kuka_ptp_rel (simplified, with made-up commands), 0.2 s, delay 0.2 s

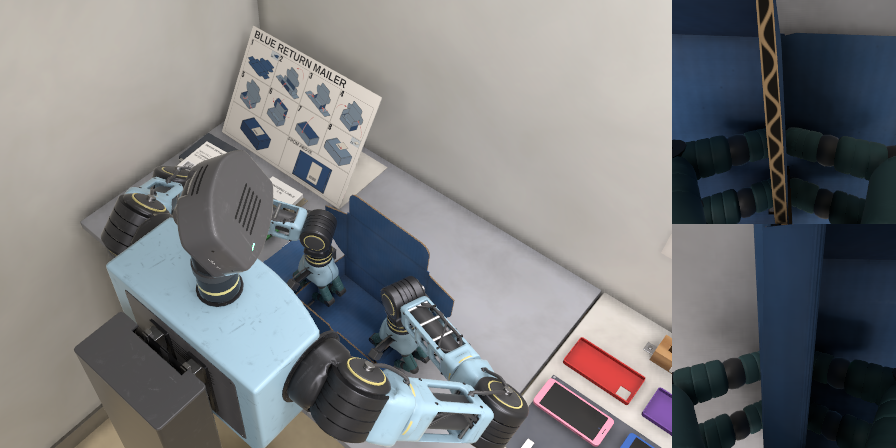R joints 51 36 -85 104 54 -82 -18, 381 -113 2, 0 -4 -100, 3 100 -4, 7, tips 19 -10 109, 19 13 109, -19 13 108, -19 -11 109. L joints 45 38 -77 102 54 -82 -30, 393 129 -1, -2 0 -100, 4 100 0, 0, tips 18 6 106, 19 -7 106, -19 -5 106, -19 7 106. Torso joints 802. Base. Camera -309 -546 1410, 48 43 -77, 66 -75 0

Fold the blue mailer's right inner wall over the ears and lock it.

R: PTP_REL {A1 -0.02, A2 0.03, A3 0.01, A4 0.05, A5 -0.02, A6 0.00, A7 0.01}
R: GRIP(4.4)
R: SET_middle({middle_x 0.0, middle_y -0.5, middle_z -1.0})
